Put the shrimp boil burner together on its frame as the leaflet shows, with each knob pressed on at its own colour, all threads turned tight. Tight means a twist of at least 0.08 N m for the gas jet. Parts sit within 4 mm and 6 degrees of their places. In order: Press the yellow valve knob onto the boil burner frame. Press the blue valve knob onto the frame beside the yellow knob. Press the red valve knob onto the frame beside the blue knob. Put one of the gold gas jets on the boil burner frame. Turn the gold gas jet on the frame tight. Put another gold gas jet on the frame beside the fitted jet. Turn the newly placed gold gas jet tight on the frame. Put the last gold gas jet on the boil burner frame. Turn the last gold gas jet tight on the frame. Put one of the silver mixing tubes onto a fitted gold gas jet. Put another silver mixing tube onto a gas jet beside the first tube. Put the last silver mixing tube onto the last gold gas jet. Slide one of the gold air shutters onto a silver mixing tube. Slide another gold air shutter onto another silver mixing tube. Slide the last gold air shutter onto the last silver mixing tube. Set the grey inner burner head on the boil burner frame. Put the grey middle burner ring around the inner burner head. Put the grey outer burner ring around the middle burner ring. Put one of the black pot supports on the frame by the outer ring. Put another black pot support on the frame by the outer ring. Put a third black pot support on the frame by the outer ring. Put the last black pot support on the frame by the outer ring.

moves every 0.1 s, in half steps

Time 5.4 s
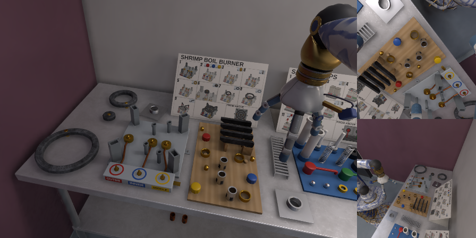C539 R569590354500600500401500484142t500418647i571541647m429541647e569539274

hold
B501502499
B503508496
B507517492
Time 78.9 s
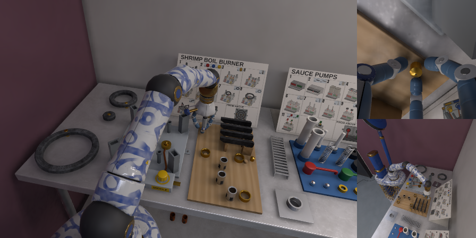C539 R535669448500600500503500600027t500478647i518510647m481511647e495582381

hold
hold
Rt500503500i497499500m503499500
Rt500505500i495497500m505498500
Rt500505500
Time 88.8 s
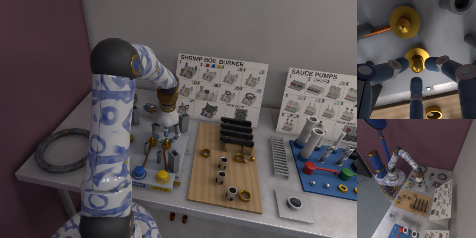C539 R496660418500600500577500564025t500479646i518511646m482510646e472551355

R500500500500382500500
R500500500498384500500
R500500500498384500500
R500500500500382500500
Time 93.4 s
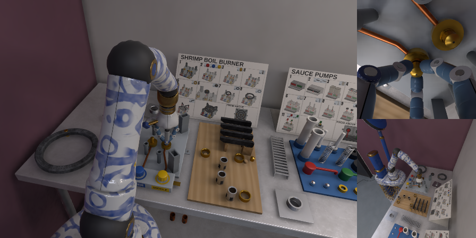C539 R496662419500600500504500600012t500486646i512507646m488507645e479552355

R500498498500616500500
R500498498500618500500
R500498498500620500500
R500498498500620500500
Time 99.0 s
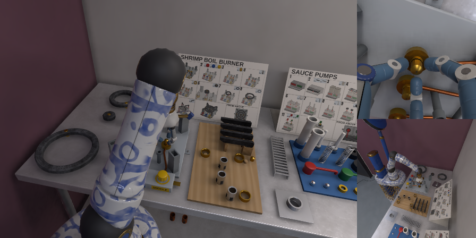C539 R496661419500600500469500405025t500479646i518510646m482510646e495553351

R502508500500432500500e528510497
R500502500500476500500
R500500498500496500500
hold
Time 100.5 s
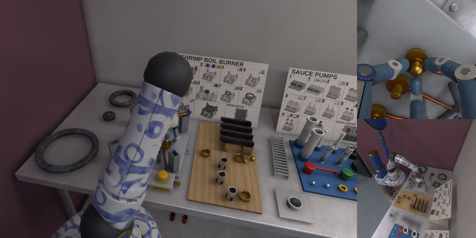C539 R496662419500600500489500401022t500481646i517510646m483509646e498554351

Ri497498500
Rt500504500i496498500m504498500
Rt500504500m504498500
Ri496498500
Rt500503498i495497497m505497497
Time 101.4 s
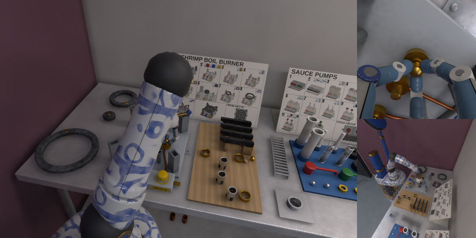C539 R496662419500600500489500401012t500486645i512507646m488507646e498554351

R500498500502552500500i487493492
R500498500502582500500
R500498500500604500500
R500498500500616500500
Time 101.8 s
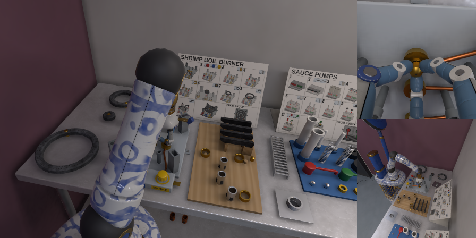C539 R496663419500600500439500421012t500486645i512506645m488507646e494553351

R500498500500618500500
R500498500500618500500
R500498500500618500500
R500498500500618500500
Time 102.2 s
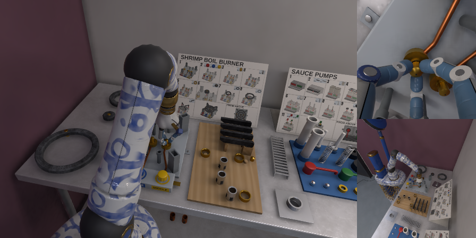C539 R496663419500600500400500507012t500486645i512506645m488507646e489552353

R500498500500618500500
R500498500500618500500
R500498498500618500500
R500498498500618500500m513491492
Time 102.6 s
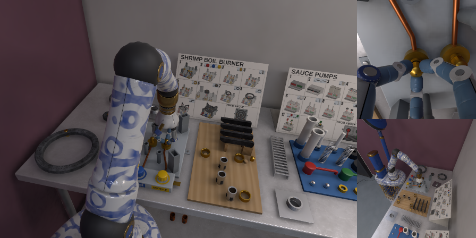C539 R496663419500600500442500582012t500486645i512506645m488507646e483552354

R500498500500618500500
R500498500500618500500
R500498498500618500500
R500498498500618500500
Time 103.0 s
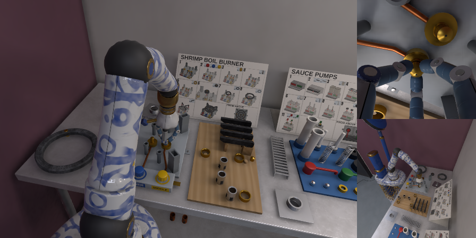C539 R496663419499600500525500597012t500486645i512506645m488507646e479552355

R500498498500620500500
R500498500500618498500
R500498500500618498500
R500498498502618500500
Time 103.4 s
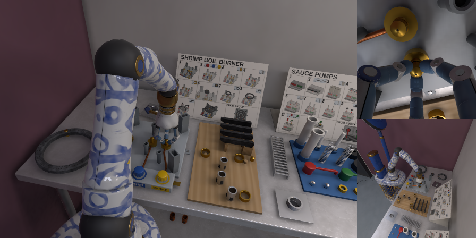C539 R496663419500600500591500542012t500486645i512506645m488507646e473552357

R500498498502618500500
R500498500500618500500
R500498500500620500500
R500498500500618500500i486494492m512490492
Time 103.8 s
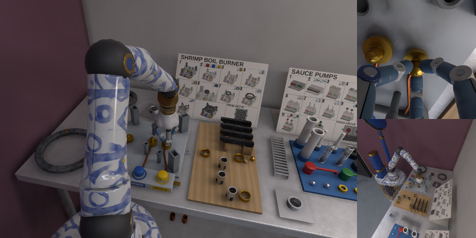C539 R496663419500600500590500457012t500486645i512506645m488507646e468553358

R500498500500618500500
R500498500500618500500
R500498498500620498500
R500498500500620498500
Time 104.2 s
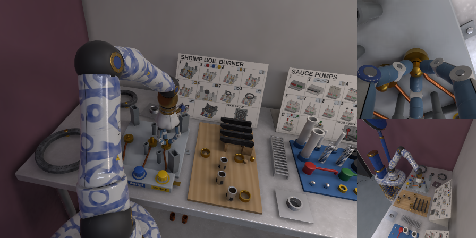C539 R496663419500600500524500403012t500486646i512507645m488506646e462555360

R500498500500618500500
R500498500500590500500
R500498500500546500500
hold
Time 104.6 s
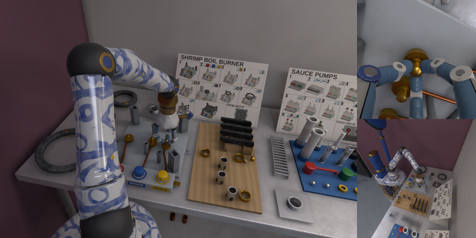C539 R496663419500600500472500404012t500486646i512507645m488506646e457557362

hold
R500498500500494498500t500508496i490495494m510493494
R500496500500486500500t500503499i496498498m503497498
R500494500500460500500t500499500i501500500m499500500
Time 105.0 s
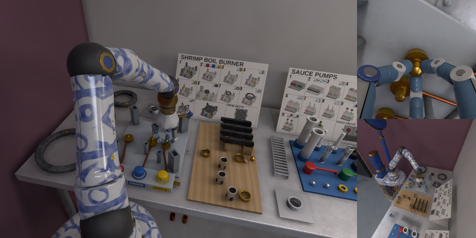C539 R496663419500600500477500403012t500486646i512507645m487507646e457556362

R500490500500430500500t500499500i501500500m499501500
R498484500500404500500t500498500i502500500m499501500
R500484500500390500500t500498500i502501500m499502500
R500490500500384500500t500497500i502501500m498502500
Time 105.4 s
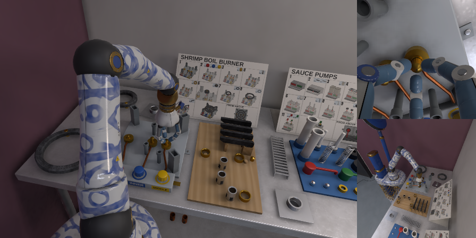C539 R496660419500600500549500413018t500483646i514508646m485508646e462554359

R500498500500382500500t500497500i503502500m497502500
R500500500500382500500m497502500
R500500498498382500500t500498501i502501501
R500498500498382500500i502501501
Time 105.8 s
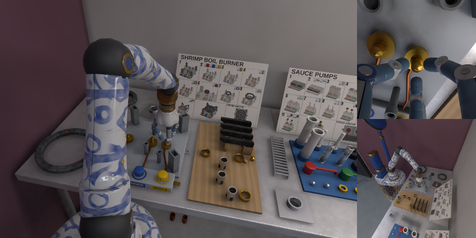C539 R495660419500600500596500472023t500480646i517510646m483510646e468552357

R500498500500382500500
R500500500500382502500
R500500500500382502500
R502500500500384500500
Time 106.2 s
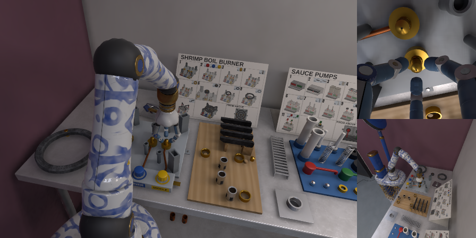C539 R496660419500600500577500564025t500479647i518510647m482510646e473551355

R502500500500382500500
R500500500498382500500
R500500500498384500500
R500500500500382500500
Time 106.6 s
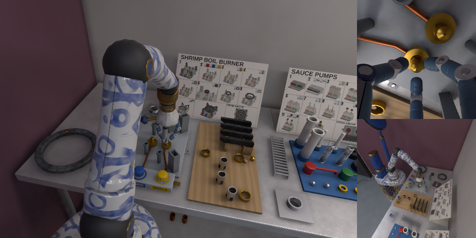C539 R496660419500600500501500600025t500479647i518510647m482510646e478551354

R500498500500382500500
R500498500500382500500
R500500500500382500500
R500500500500382500500
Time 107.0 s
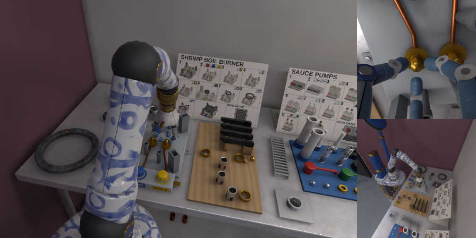C539 R496660419500600500423500564025t500479647i518510647m482510646e483551352

R500500500498382500500
R500500500498382500500
R500500500500384500500
R500500500500384500500
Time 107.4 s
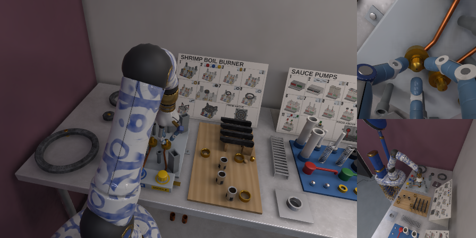C539 R496660419500600500401500483025t500479647i518510647m482510646e488551351

R500500498500382500500
R500504500500382500500
R500508500500384500500
R500512500500382500500
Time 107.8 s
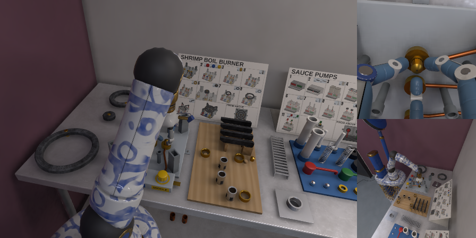C539 R496661419500600500450500414025t500479647i518510647m482510646e494553351

R500512498500390500500
R500508500500430500500e528510499
R500502500500474500500
hold
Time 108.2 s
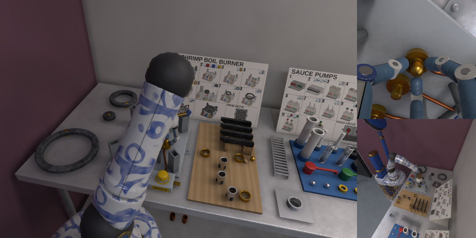C539 R496662419500600500490500401025t500479647i518510647m482510646e499555351

hold
Rt500504500i498499500m502499501
Rt500506500i496498500m504498501
Rt500506500i496498500m504498500
Rt500505500i495497500m505497500
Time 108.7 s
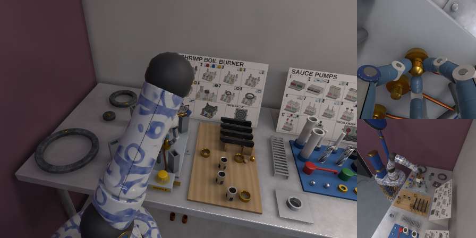C539 R496662419500600500490500401018t500484647i515509647m485509647e499554350

Rt500501499i499499499m502499499
Rt500505497i495497497m506497497
Rt500509495i489494494m511493494
Rt500513493i485491491m515491491
R500498500500506500500
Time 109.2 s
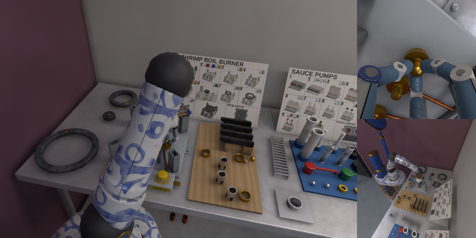C539 R496663419500600500489500401012t500486646i512507646m488507646e499555351

R500498500500534500500
R500498500500568500500
R500498500500594500500
R500498500500610500500
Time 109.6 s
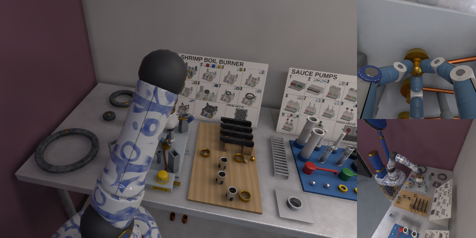C539 R496663419500600500439500421011t500487646i513507646m488507646e496554351

R500498500500618500500
R500498500502618500500
R500498498500618500500
R500498498500618500500
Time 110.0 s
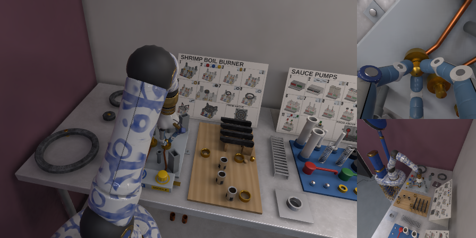C539 R496663419500600500400500496011t500487646i513507645m488507646e490552352

R500498500500618500500
R500498500500616500500
R498498500500618500500
R498498500500620500500
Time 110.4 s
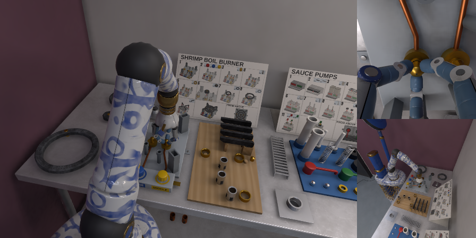C539 R496663419500600500433500574011t500486646i513507645m488507646e484552354

R498498500500618500500
R500498500500618500500
R500498500500618500500
R498498500500618500500
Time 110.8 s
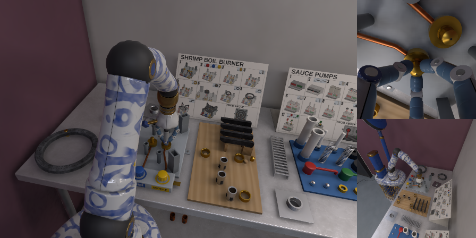C539 R496663419500600500514500599011t500486646i513506645m488507646e480552355

R498498500500618500500
R498498500500618500500
R498498500502618500500
R500498500502618500500
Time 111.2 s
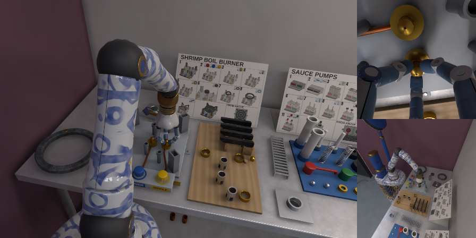C539 R496663419500600500585500553011t500487646i512507645m488507646e474552356

R500498500500618500500
R500498500500618500500
R500498500500618500500
R500498500500618500500i486493492m513491491
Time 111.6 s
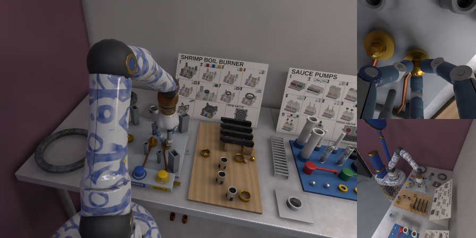C539 R496663419499600500595501469011t500487646i513507645m488507646e469553358

R500498500500618500500
R500498500500614498500
R500496500500588498500
R500496500500562500500
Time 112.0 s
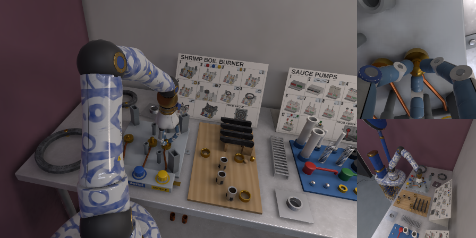C539 R495663419500600500550500413011t500486646i513506646m489508645e464554359

R500498500500550500500
R500498500500550500500m511489492
R502496500500548500500
R502496500500548500500t500510495i485497493m509488493
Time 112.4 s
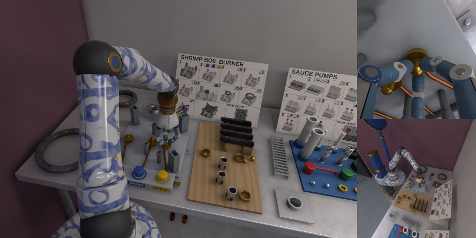C539 R495663419500600500516500401012t500487646i514504645m490509645e461555360

R502498500500548500500t500511495i483497492m510487492
R500498500500546500500m510486492
R500498500500536500500i483498492
R500498500500524498500t501512494i483499492m509484491
